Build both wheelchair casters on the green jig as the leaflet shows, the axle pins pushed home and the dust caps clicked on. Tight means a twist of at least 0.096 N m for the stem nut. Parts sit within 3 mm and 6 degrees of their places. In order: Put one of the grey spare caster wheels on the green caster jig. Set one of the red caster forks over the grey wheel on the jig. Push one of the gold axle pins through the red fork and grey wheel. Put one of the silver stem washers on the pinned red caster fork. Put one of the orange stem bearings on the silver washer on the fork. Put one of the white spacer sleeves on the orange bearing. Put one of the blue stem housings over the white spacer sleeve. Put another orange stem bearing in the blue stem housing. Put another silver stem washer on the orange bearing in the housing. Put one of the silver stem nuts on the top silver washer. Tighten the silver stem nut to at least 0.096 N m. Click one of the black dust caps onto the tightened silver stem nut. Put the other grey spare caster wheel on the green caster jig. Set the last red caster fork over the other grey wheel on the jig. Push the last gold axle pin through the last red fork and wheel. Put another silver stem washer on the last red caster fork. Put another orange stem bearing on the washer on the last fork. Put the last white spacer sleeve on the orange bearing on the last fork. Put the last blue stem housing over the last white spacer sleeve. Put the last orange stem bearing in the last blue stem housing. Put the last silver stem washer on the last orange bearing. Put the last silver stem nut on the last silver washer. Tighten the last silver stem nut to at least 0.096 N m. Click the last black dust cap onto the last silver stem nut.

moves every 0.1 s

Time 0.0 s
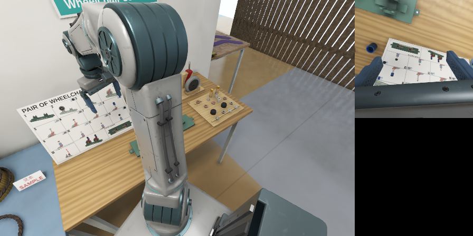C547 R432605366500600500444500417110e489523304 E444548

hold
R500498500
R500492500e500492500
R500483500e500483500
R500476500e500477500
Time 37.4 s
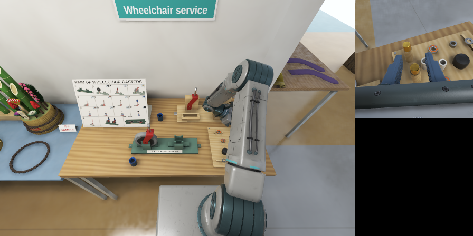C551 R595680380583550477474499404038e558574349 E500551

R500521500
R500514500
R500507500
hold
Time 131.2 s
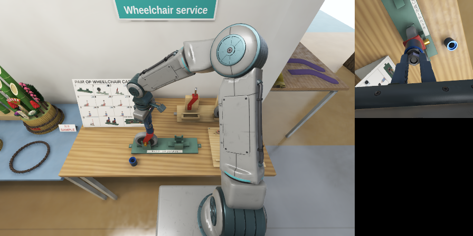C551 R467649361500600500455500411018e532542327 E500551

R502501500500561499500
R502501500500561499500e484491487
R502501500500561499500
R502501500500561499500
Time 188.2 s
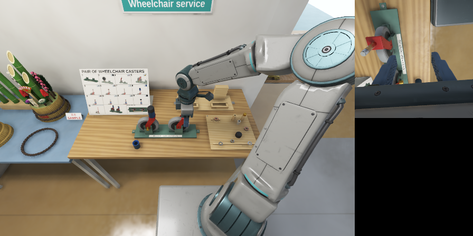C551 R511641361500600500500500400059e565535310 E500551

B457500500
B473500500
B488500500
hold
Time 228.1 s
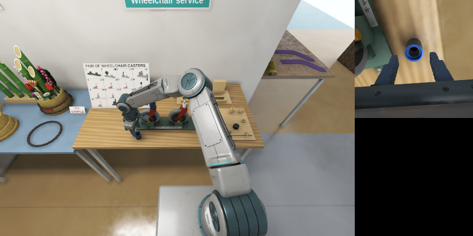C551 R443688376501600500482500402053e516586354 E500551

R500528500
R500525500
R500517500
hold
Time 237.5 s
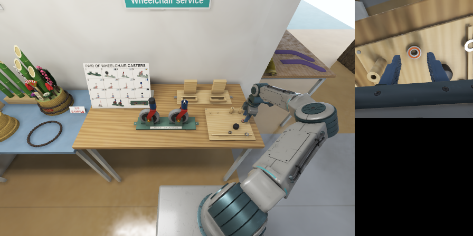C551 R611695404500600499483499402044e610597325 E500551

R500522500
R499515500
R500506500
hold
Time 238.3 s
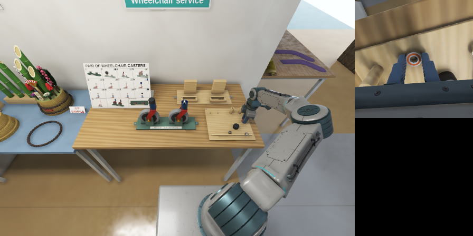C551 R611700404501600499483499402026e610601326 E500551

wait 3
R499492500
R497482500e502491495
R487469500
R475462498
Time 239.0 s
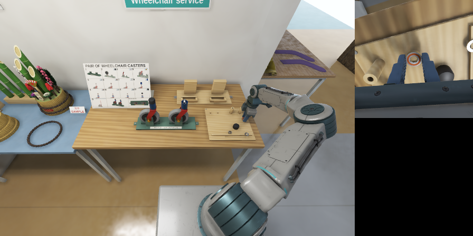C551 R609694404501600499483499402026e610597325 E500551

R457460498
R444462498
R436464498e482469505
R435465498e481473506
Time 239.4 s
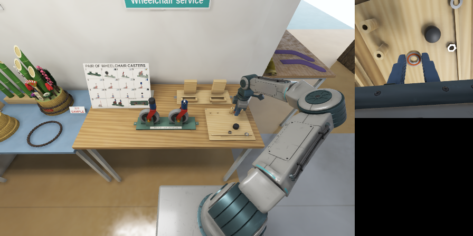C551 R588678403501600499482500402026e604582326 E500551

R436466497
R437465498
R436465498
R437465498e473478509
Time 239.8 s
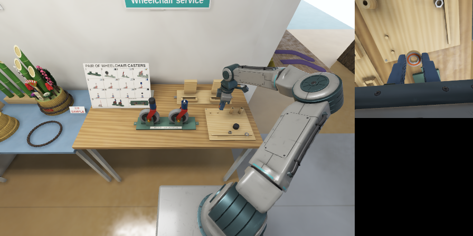C551 R563664403501600499482499402026e594571329 E500551

R437466498e473482509
R437466498e471483510
R437465498e467483510
R437465498e466484510
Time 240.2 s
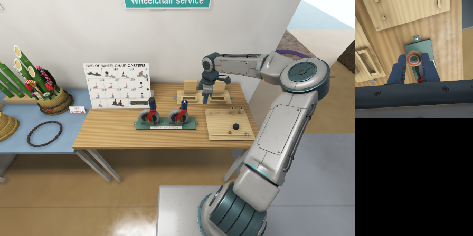C551 R537650402501600499482499402026e582564333 E500551

R440467498e466488510
R446471498e468490509
R459478499e475494507
R474486499
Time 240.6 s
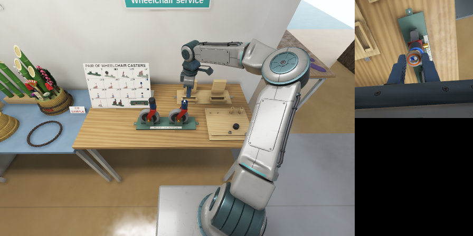C551 R516638402501600499482499402026e570559337 E500551

R489493500
hold
hold
hold
R500507500
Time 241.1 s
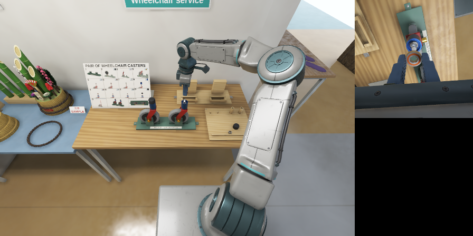C551 R513636402501600499482499402026e568559337 E500551

R499514500
R499521499
R500523499
R500520500
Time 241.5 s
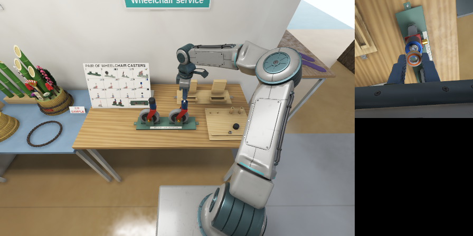C551 R512644402501600499482499402026e568561339 E500551

R500515500
R500513500
R500513500e503509505
R500513500e503509505
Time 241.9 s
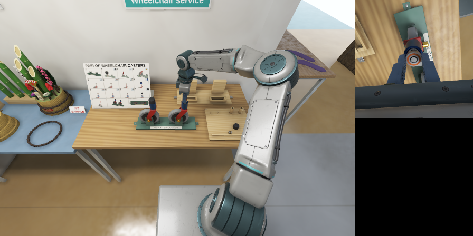C551 R512650402501600499482499402026e568564341 E500551

R500510500e501506504
R500505500
hold
hold
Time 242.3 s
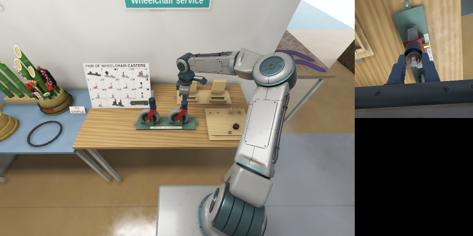C551 R512652402501600499482500402026e568565341 E500551

R500501500499500500510
hold
hold
hold
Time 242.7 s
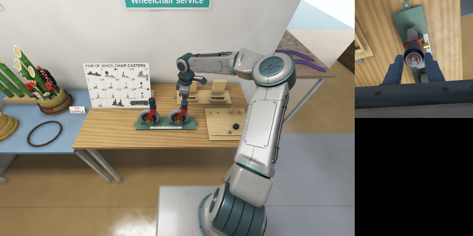C551 R512652402501600498482499402036e568566342 E500551

R500497500
R500494500501500500500
R500493500501500500481
hold
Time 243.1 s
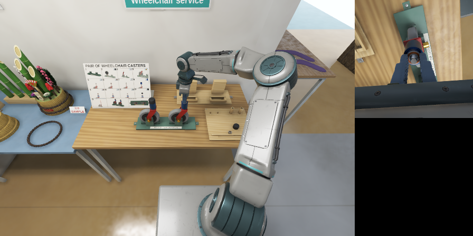C551 R512650402501600499482499402017e568565341 E500551

hold
hold
R500501500
R500504500
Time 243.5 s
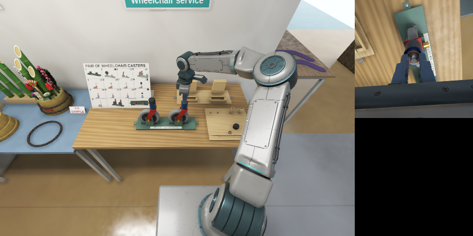C551 R512651402501600499482499402017e568565341 E500551

R500506500
R500507500
R500509500
R500512500
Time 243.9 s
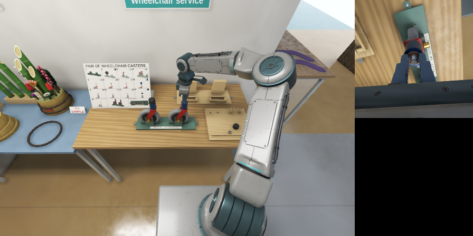C551 R512652402501600500482500402017e568565342 E500551

R500513500
R500515499
R500515500
hold
hold
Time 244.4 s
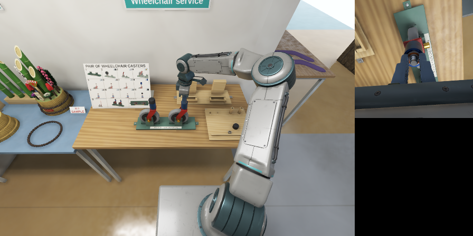C551 R512653403501600500482500402017e568566342 E500551

R500507500
R501496500
R505479499
R512465497e509484486
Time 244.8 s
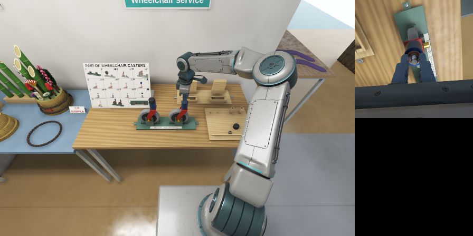C551 R513650401501600499482499402017e568564340 E500551

R531479491e523487481
R551506488e535495478
R564526485e541501477
R566530484500500500523e541504477
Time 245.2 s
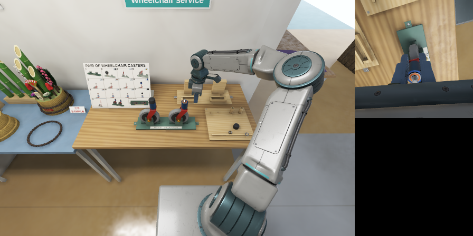C551 R530648397501600499482500402017e580561332 E500551

R565531483e539506477
R565532484e537509477
R565532484e535511477
R564532484e534513477
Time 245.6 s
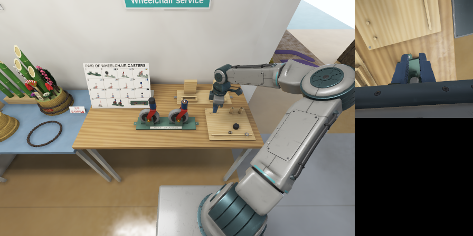C551 R556661390501600499483500402025e595564322 E500551

R564532484
R565532484
R565531484e529519477
R564531485
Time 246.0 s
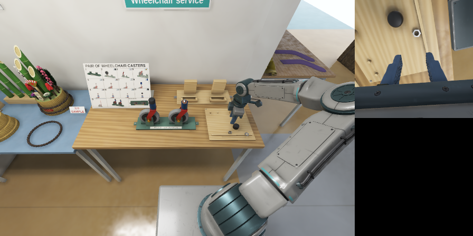C551 R582674384500600499483499402040e608570313 E500551

R561530485
R556527486500500500500
R542520490e517517485
R528513494
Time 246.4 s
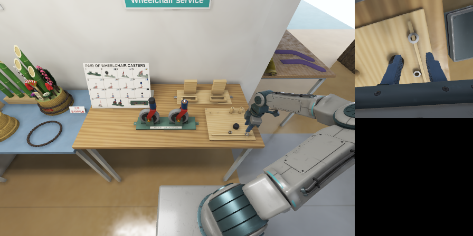C551 R604685378500600499483499402040e616578306 E500551

R512506497
R504502499
hold
hold
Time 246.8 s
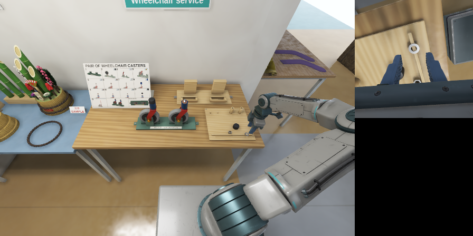C551 R608686377500600499483499402040e618580305 E500551

R499506500
R499514500
R499524500
R500528501
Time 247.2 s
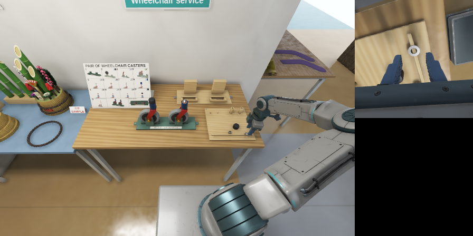C551 R607692377500600499483499402040e618583306 E500551

R500524500
R500516500
R501507500
hold
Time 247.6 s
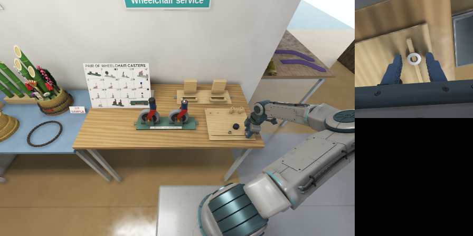C551 R607699377500600499483499402040e618587309 E500551

R500500500
R499500500500500500460
Re502503498
hold
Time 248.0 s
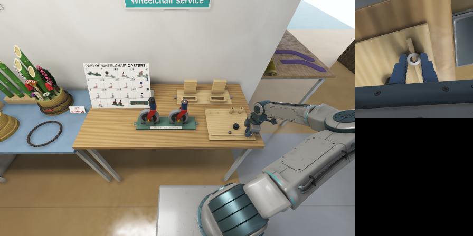C551 R607699377500600499483499402022e618587309 E500551

hold
hold
hold
R500492500
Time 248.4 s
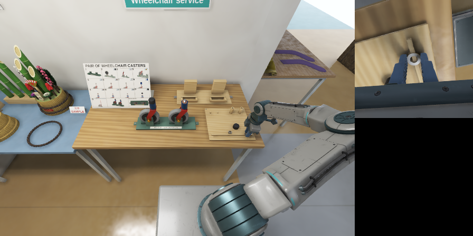C551 R607699377500600499483499402022e619588308 E500551

R497483500
R488470503
R475463506
R458461511e484474508
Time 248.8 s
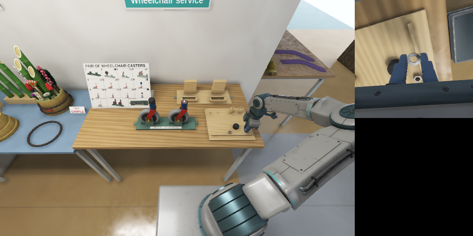C551 R601687379500600499483499402022e616580308 E500551

R445464513e480476514
R438467515e476478519
R437467515e473479521
R438467515e472481521
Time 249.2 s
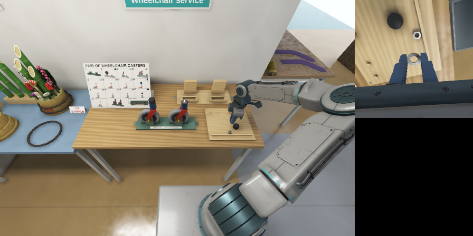C551 R577673385501600499483499402022e607571315 E500551

R438467515e471483521
R438468515e470485521
R438467515e469486521
R439467515e468488521
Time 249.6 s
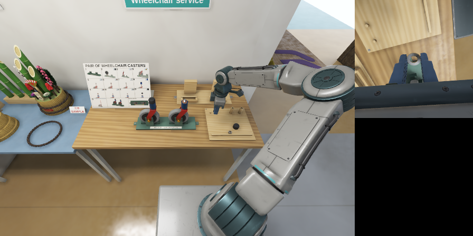C551 R552659391501600499483499402022e594564323 E500551

R439467515e466490521
R438468515e464492521
R438468515e462494521
R441469515e463496520
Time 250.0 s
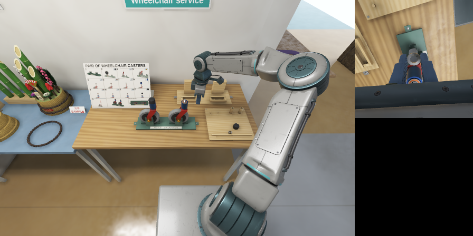C551 R527646398501600499483499402022e580560332 E500551

R447472513e465498517
R461479510
R476487506
R490494503
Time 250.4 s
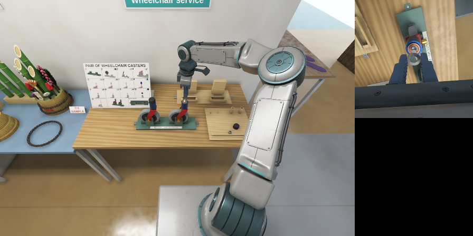C551 R513639402501600499482499402022e569560337 E500551

hold
hold
hold
R500506500
R500513500
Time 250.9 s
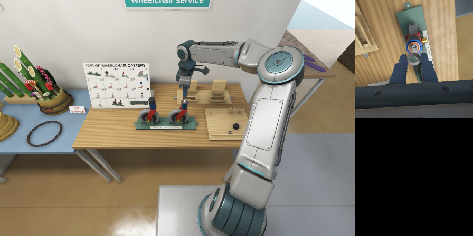C551 R513639402501600499482500402022e568560338 E500551

R500520500
R500522500
R500518499
R500513500
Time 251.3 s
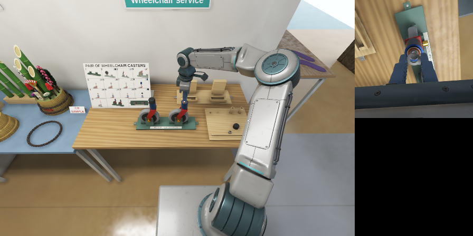C551 R513647402501600499483499402022e568563339 E500551

R500510500
R500510500
R500509500e503506503
R500507500
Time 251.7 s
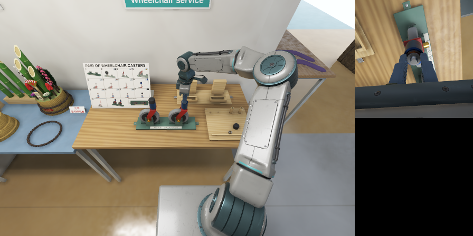C551 R512651402501600499482499402022e568564341 E500551

R500504500
hold
hold
hold
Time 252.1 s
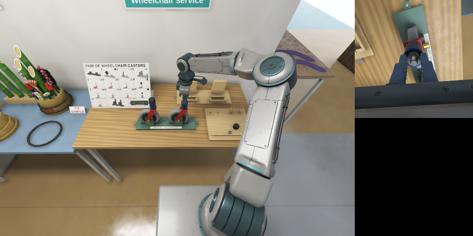C551 R512652402501600499483500402022e568565341 E500551

R501500500500500500516
hold
hold
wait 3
R500493500
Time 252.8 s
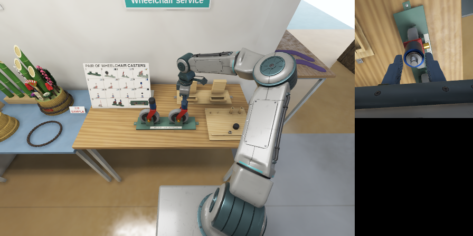C551 R513652402501600499483500402038e569565341 E500551

R501485499500499500500
R508478497500495500500
R519479495500489500500
R538493491500478500500e531498483
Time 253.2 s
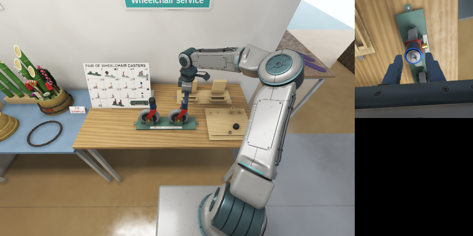C551 R516645401501600499490500401038e571562338 E500551

R554509487500469500488e545506480
R562522485500465500500e550513479
R562526485500465500500e548516478
R558531485500465500500
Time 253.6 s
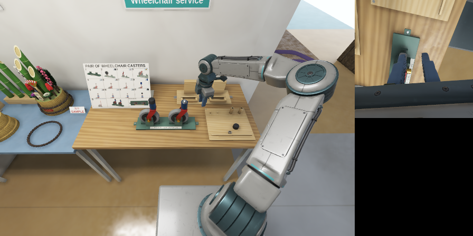C551 R538652395500600500534499406026e589566329 E500551

R556534486500466500500
R554537486500467500500
R553540487500468500500e536528480
R551543487500470500500e533531481
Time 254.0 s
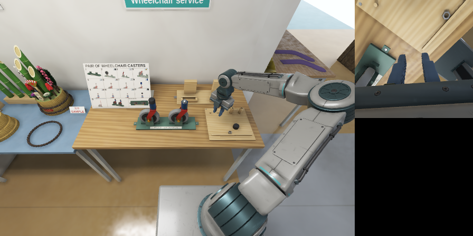C551 R561666389500600500573500431026e605575321 E500551

R549545488500472500500e529531482
R544543489500474499500e524530484
R539538490500476499500
R529528493500482500500
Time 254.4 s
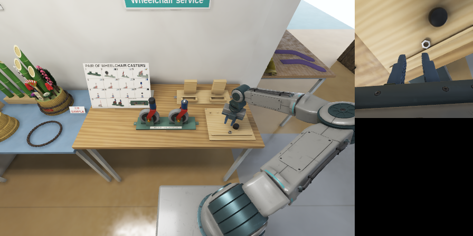C551 R578683384500600499593499463026e615588314 E500551

R518518496500489500500
R508508498
hold
hold
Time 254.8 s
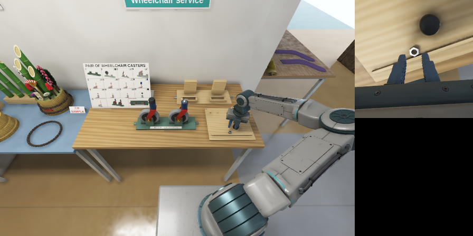C551 R583688383500600499596500472026e617591313 E500551

hold
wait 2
R500507500500499500500
R500514500
R501523500500499500500e502516504
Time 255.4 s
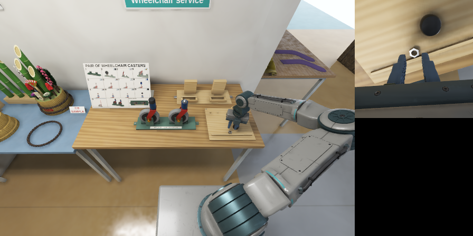C551 R583691383500600499596500473026e617592313 E500551

R501527500500499500500e502519505
R500524500
R500515500
R500507500
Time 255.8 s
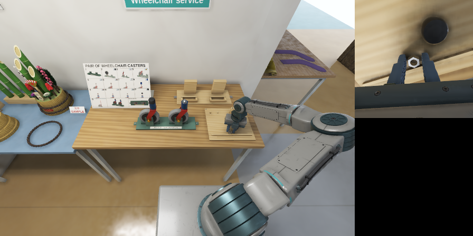C551 R584700383500600499596500473026e618598315 E500551

R499502500
hold
R500500500501500500474
hold
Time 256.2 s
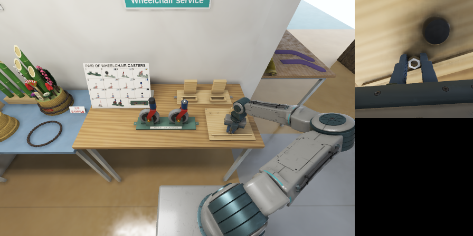C551 R583700383500600499596500474018e618598315 E500551

R500500500500500500500
hold
hold
hold
